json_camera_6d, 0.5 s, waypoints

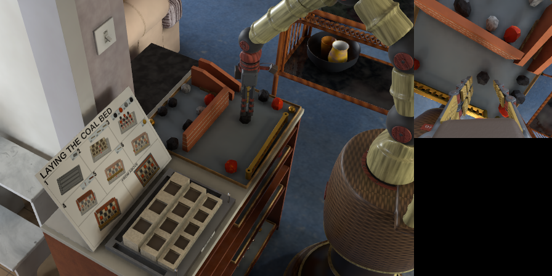R 139 -119 1856, 0 68 73, 1 -73 68, 54. Base. Camera 1369, 1 -68 -73
{"arm": {"position": [0.139, -0.119, 1.856], "rotation": [-1.000, -0.010, 0.005, 0.011, -0.730, 0.683], "gripper": 0.054}, "base": [0.000, 0.000, 0.000]}

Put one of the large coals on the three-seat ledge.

{"arm": {"position": [0.138, -0.084, 1.892], "rotation": [-1.000, -0.014, -0.001, 0.010, -0.734, 0.679], "gripper": 0.054}, "base": [0.000, 0.000, 0.000]}
